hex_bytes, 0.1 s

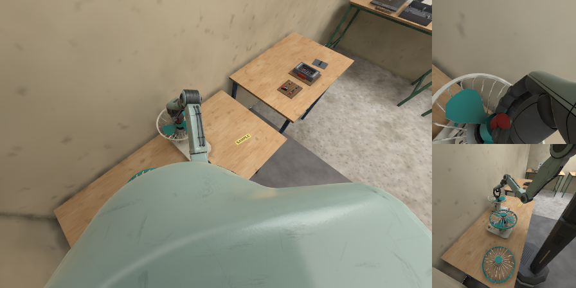R -210 744 546, 0 100 -1, -74 0 67, 23, tips 20 36 149, 32 77 150, 8 78 150, -13 49 70. Base. Camera 975, 0 89 46, 100 0 0

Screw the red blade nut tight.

8008008007F78049BDEDF800800800800800800800800800800800800800800800
